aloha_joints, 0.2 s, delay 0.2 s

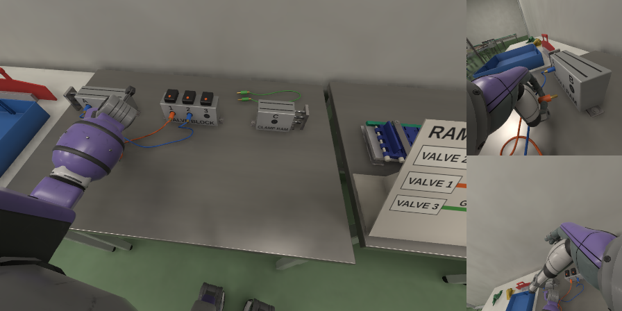R joints 97 26 -45 136 -129 75 -47, 355 102 573, 1 97 -23, 100 -1 -1, 96, tips 15 -12 123, 21 106 124, 4 106 125, -13 107 122. L joints 23 35 -1 85 -15 -81 106, 444 545 39, 33 22 -92, 16 -97 -18, 3, tips 17 -34 107, 18 -58 108, 7 -45 62, -10 -43 55. Torso joints 503. Base. Head 16 57. Camera 110 19 564, 52 15 -84, 28 -96 0
[0.402, 0.610, -0.017, 1.478, -0.264, -1.405, 1.851, 0.03, 0.017, -0.034, 0.107, 0.018, -0.058, 0.108, 0.007, -0.045, 0.062, -0.010, -0.043, 0.055, 1.694, 0.456, -0.779, 2.374, -2.246, 1.305, -0.822, 1.00, 0.015, -0.012, 0.123, 0.021, 0.106, 0.124, 0.004, 0.106, 0.125, -0.013, 0.107, 0.122, 0.503, 0.000, 0.000, 0.000, 0.280, 0.993]

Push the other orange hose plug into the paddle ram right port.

[0.475, 0.588, -0.037, 1.406, -0.289, -1.416, 1.858, 0.00, 0.018, -0.042, 0.103, 0.019, -0.051, 0.105, 0.007, -0.045, 0.062, -0.010, -0.043, 0.055, 1.693, 0.456, -0.779, 2.373, -2.245, 1.304, -0.823, 1.00, 0.015, -0.012, 0.123, 0.021, 0.106, 0.124, 0.004, 0.106, 0.125, -0.013, 0.107, 0.122, 0.503, 0.000, 0.000, 0.000, 0.281, 0.993]
